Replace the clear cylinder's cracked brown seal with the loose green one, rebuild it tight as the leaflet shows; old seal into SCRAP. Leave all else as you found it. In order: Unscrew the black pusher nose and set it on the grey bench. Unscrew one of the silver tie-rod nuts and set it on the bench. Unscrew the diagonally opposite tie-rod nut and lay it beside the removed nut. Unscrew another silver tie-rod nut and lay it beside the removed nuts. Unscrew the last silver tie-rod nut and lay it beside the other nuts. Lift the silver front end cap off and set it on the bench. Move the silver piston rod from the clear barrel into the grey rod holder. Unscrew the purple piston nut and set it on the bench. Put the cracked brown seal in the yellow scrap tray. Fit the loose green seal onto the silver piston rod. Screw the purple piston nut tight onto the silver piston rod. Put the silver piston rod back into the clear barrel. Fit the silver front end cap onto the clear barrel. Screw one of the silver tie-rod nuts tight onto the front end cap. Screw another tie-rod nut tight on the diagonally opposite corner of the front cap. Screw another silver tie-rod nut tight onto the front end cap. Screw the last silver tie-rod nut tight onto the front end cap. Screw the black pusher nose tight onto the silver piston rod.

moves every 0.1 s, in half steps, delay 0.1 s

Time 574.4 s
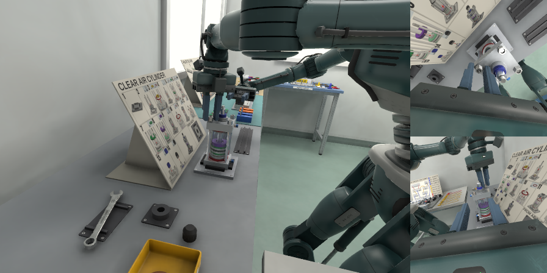C521 R533541463468500405405500532040e621513513 L512549416500600500594500534021e526490341

L500500500500452500500
L501500502500408500500e500496504
L501500502501390502500
L500500500501386502500
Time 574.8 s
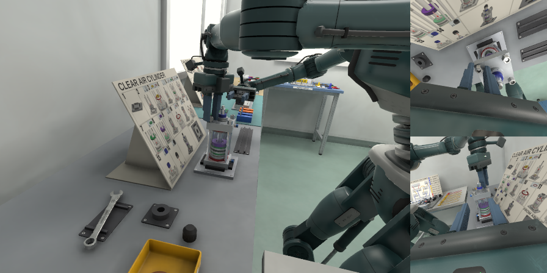C521 R533541463468500405405500532040e621513513 L512549416500600500560500580021e526490342

L501500497503384501500
L500500500503384501500e500500496
L500500500502386499500
L500500500500386500500
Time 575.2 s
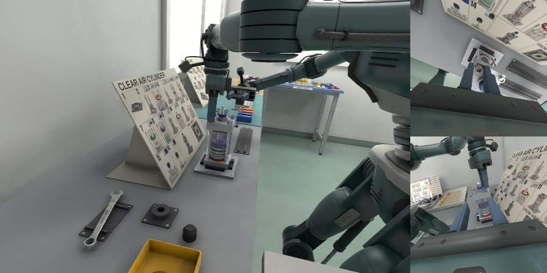C521 R533541463468500405405500532040e621513513 L512549416500600500477500597021e526491341

L500500500501386502500e500502504
L500500500501386502500
L500500500503386501500
L500502500502386499500e500500500
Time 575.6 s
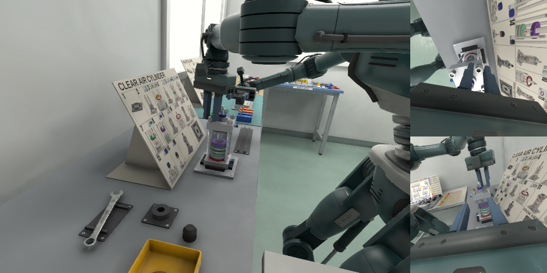C521 R533541463468500405405500532040e621513513 L512549416500600500406500535021e526492341

L500500500502386499500
L500498500501386502500
L500500500501386502500
L500500500503386501500
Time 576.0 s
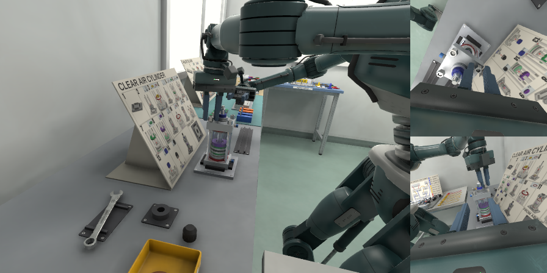C521 R533541463468500405405500532040e621513513 L512549416499600500408499460021e526493341

L500502500503386501500e500502500
L500500500502384499500
L500498500502386499500
L500500500501388502500
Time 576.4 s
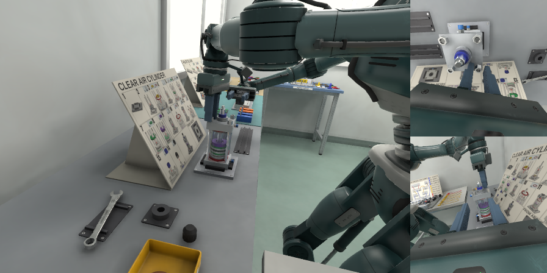C521 R533541463468500405405500532040e621513513 L512549416500600500482500402021e526494341

L500502500501386502500e501502497
L501500502503386501500
L500500500503386501500
L502502499502394499479
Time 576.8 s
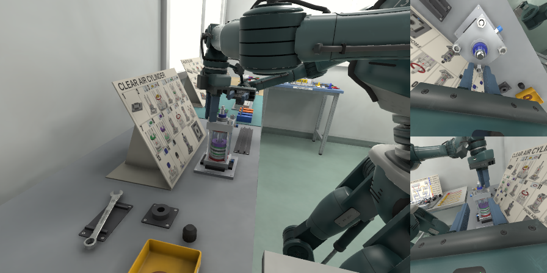C521 R533541463468500405405500532040e621513513 L512549416500600500554500416021e526496341

L500500500500434500500
L500500500500478500500
hold
L500500500500508500500e499494498
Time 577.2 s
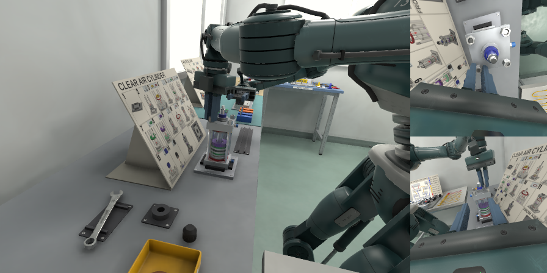C521 R533541463468500405405500532040e621513513 L512549416500600500576500435012e526497342

L500500500500548500500e498488496
L500500500500592500500
L500500500498612501500
L500500500497614499500
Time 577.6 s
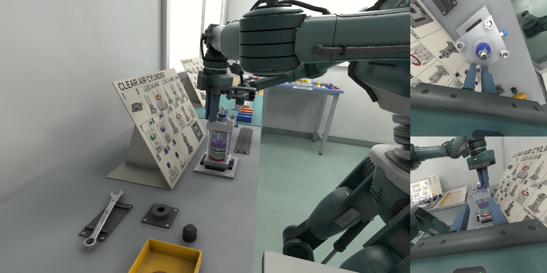C521 R533541463468500405405500532040e621513513 L512549416500600500529500404012e526495341

L500500500497614499500
L500500500497614499500e499488498
L500500500497614499500
L500500500497612499500
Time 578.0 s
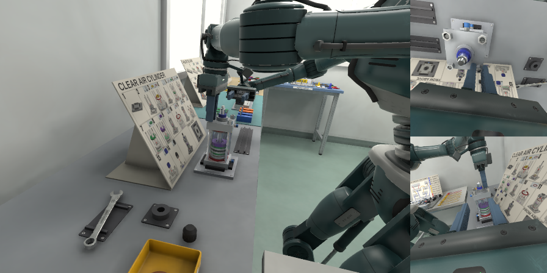C521 R533541463468500405405500532040e621513513 L512549416500600501445500416012e526494341

L500500500497614499500
L500500500497616499500e500490500
L500500500497616499500
L500500500498614501500
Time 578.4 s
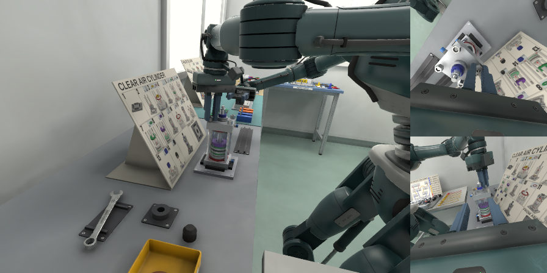C521 R533541463468500405405500532040e621513513 L512549416500600501401500488012e526493341

L500500500498614501500
L500500500498614501500e499492503
L500500500496614502500
L500500500498614501500
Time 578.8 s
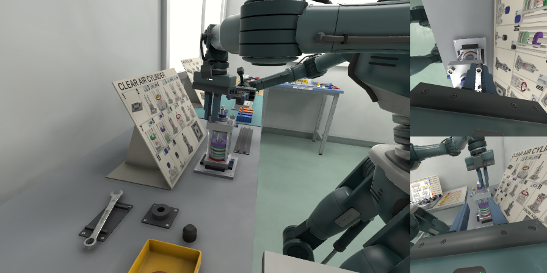C521 R533541463468500405405500532040e621513513 L512549416500600500427500569012e526492341

L500500500497614499500
L500500500497614499500e500492500
L500500500497612499500
L500500500497614499500
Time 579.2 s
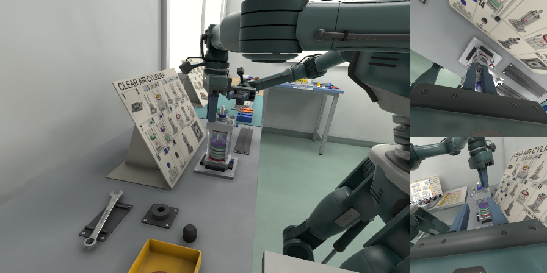C521 R533541463468500405405500532040e621513513 L512549416500600500505500600012e526491341

L500500500497614499500
L500500500499614498500e500494500
L500500500499614498500
L500500500498608501500
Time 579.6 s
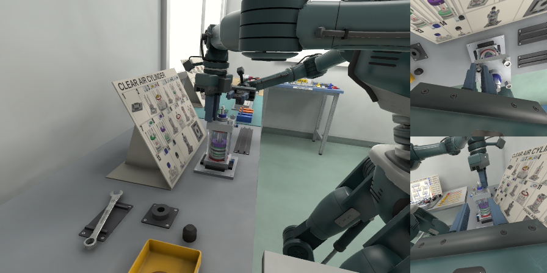C521 R533541463468500405405500532040e621513513 L512549416500600500580500560012e526490341

L500500500498566501500
hold
hold
hold
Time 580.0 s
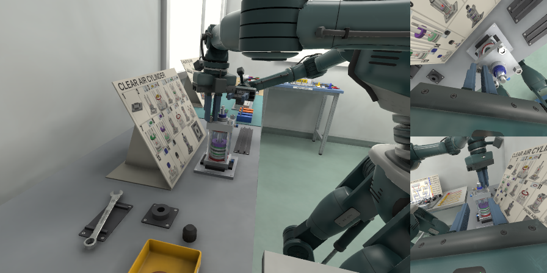C521 R533541463468500405405500532040e621513513 L512549416500600500594500535012e526491341

L500500500500500500510
L500500500500500500509
hold
hold
L500500500500474500500
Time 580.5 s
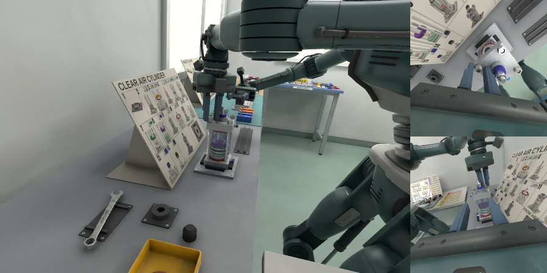C521 R533541463468500405405500532040e621513513 L512549416500600500594500535021e526491341

L498500501500428500500e500496504
L498500501500398500500
L500498500501388502500
L502500499501386502500e500502500
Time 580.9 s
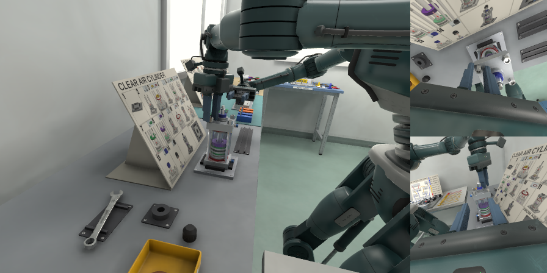C521 R533541463468500405405500532040e621513513 L512549416500600500560500580021e526491342

L500500500501386502500
L500500500503386501500
L500500500503386501500e500500496
L499500498500386500500
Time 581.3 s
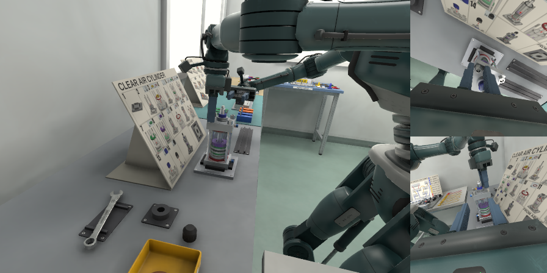C521 R533541463468500405405500532040e621513513 L512549416500600500478500597021e526491341

L500500500500386500500
L501500502503386501500e500504500
L500500500503384501500
L499500498501384502500
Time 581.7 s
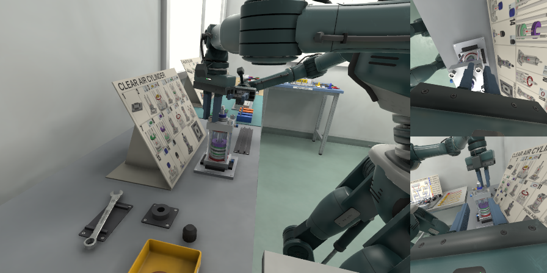C521 R533541463468500405405500532040e621513513 L512549416500600500406500535021e526492341

L500502500500386500500e501504502
L501500502502386499500
L500500500503386501500
L500500500501386502500e500498500
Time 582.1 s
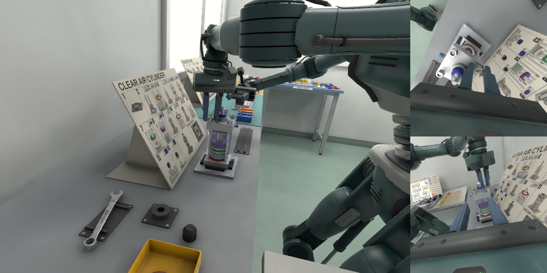C521 R533541463468500405405500532040e621513513 L512549416500600500408500461021e526494341

L500500500501386502500
L500500500501386502500
L502500499503386501500
L500500500503386501500e500504500
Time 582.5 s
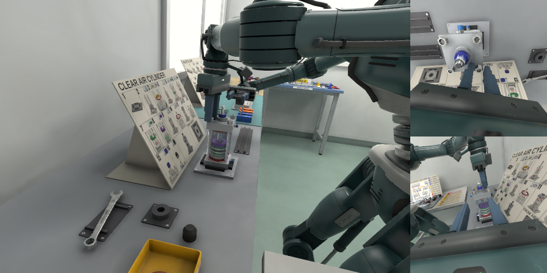C521 R533541463468500405405500532040e621513513 L512549416500600500481500402021e526495341

L500500500502384499500
L500500500503386501500
L500500500501386502500
L500500500500412500479e501502502
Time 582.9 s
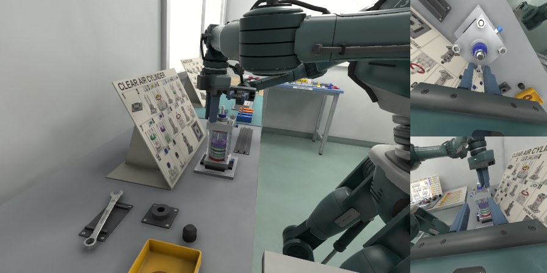C521 R533541463468500405405500532040e621513513 L512549416500600500554500416021e526496342

L500500500500458500500
hold
hold
L500500500500526500500
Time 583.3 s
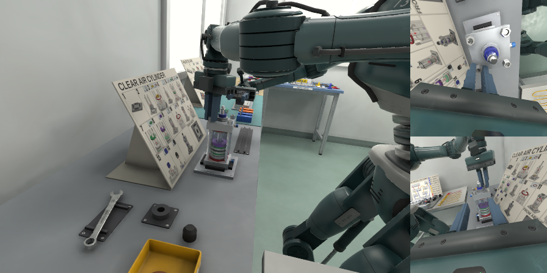C521 R533541463468500405405500532040e621513513 L512549416500600500577500436012e526496342

L500500500500570500500
L500500500500600500500
L500500500499608498500e498488501
L500500500497610499500
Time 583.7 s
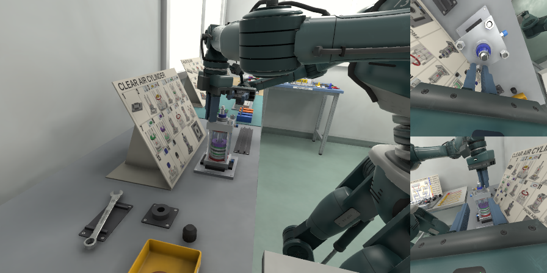C521 R533541463468500405405500532040e621513513 L512549416500600500531500405012e526495341

L500500500497610499500
L500500500497610499500
L500500500497610499500
L500500500497610499500e499490503
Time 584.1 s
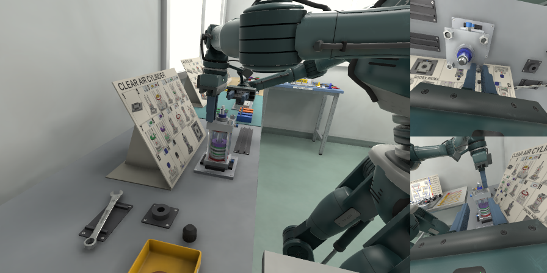C521 R533541463468500405405500532040e621513513 L512549416500600500449500414012e526494341

L500500500497610499500
L500500500497610499500
L500500500497610499500
L500500500497610499500e500490500
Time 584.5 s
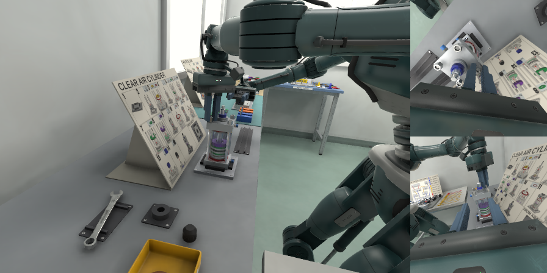C521 R533541463468500405405500532040e621513513 L512549416500600500400500491012e526493341

L500500500498610501500
L500500500498610501500
L500500500497610499500
L500500500497612499500e500492500
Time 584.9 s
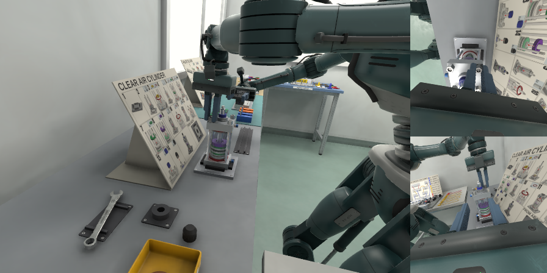C521 R533541463468500405405500532040e621513513 L512549416500600500420500560012e526492341

L500500500497610499500
L500500500497610499500
L500500500499612498500
L500500500499610498500e500496500
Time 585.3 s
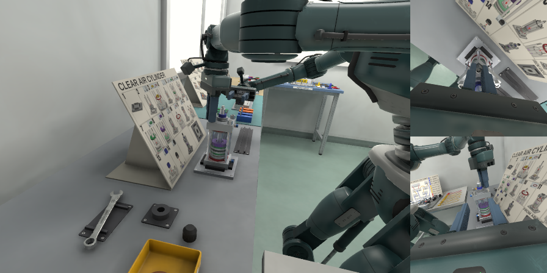C521 R533541463468500405405500532040e621513513 L512550416500600500493500600012e526491341

L500500500497610499500
L500500500497610499500
L500500500497610499500e500492500
L500500500500586500500
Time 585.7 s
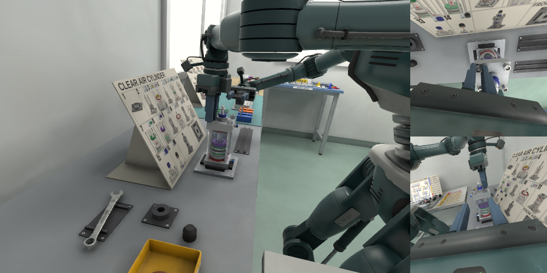C521 R533541463468500405405500532040e621513513 L512550416500600500569500572012e526490342

L500500500500542500500
hold
hold
L499500498498502501510
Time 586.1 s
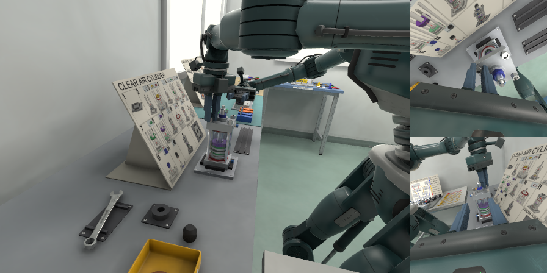C521 R533541463468500405405500532040e621513513 L512550416500600500586500550012e526490341

L499500498498502501509
hold
hold
L501496502500500500500
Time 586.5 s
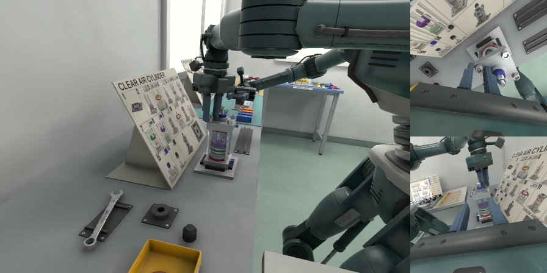C521 R533541463468500405405500532040e621513513 L512550416500600500587500550021e526490341

L501474502500494500500
L500454496500482500523
L500458466500452500500
L501476434502422499500
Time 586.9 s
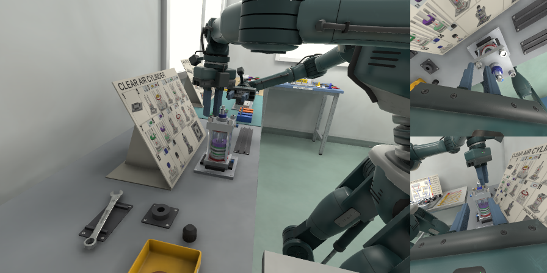C521 R533541463468500405405500532040e621513513 L512543415500600500581500559030e525487338

L498490412503406501500e494492410
L501500404500400500500e500492407
L499508405500400500500
L495518407500400500500
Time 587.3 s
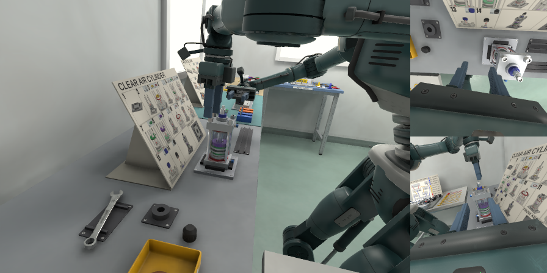C521 R533541463468500405405500532040e621513513 L512541395500600500522500598044e525486318

L492528409500400500500
L489538413500400500500
L487548416500398500500e525518428
L483554418500400500500e527520436
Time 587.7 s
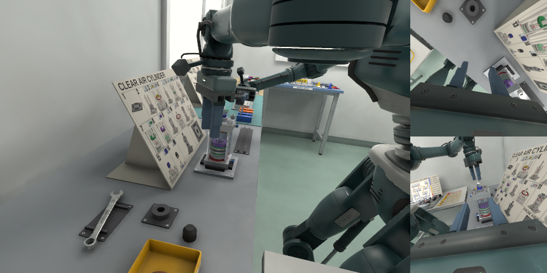C521 R533541463468500405405500532040e621513513 L509548375500600500448500585044e530490301

L481556419500400500500e528524442
L482558421500400500500e530522445
L483558423501400502500
L481558424501402502500
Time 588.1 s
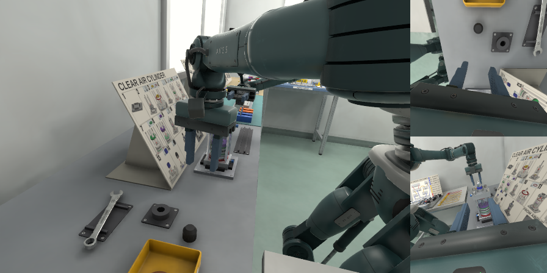C521 R533541463468500405405500532040e621513513 L505562356500600500401500515044e536495288

L484560433500410500500
L488560448500420500500
L494548472501446502500
L499534489501472502500
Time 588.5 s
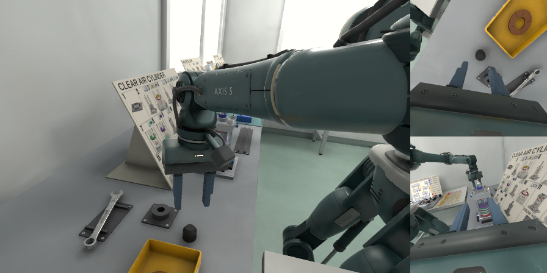C521 R533541463468500405405500532040e621513513 L502575344500600500409500458044e541501282

L499518498498488501500
hold
hold
hold
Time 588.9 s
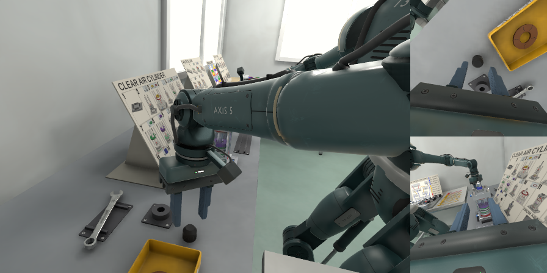C521 R533541463468500405405500532040e621513513 L502577344500600499412499453044e541502283

L501514502
L501528502e498508505
L500536500e498508505
L499536498e498508505
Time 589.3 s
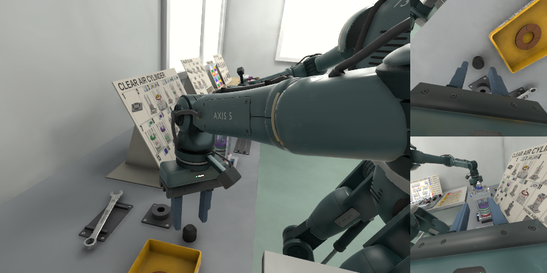C521 R533541463468500405405500532040e621513513 L502581344500600499411500453044e541504284

L502528499502500499500
L503520501
hold
hold
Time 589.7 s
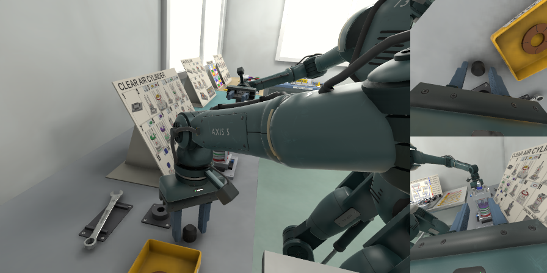C521 R533541463468500405405500532040e621513513 L502587344500600500412500453044e541505285

L498500501500500500460
L500500500500500500460
L500500500500500500460
L500500500500500500467
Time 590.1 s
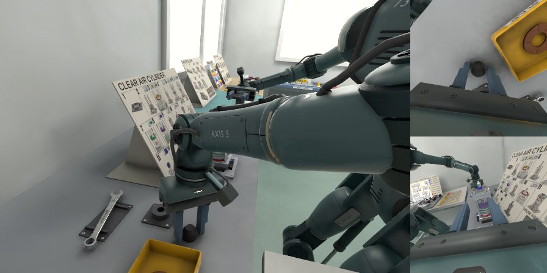C521 R533541463468500405405500532040e621513513 L502587344500600500411500453028e541505285

hold
hold
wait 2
R492500477 L500474500501490502500
R484500449 L501446506501474502500
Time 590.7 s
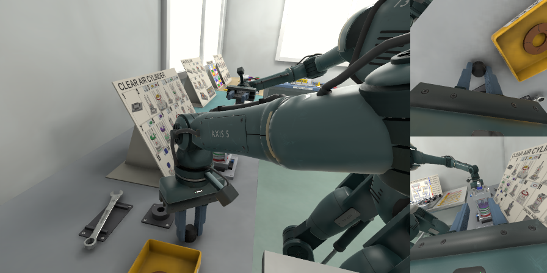C521 R533541463468500405405500532040e620514513 L502587344500600500412500453027e541504284

R475500425 L507424526500454500500
R469500410 L512412548500438500500
R469500410 L514408563500432500500
R471500418 L516408571500430500500e469472539
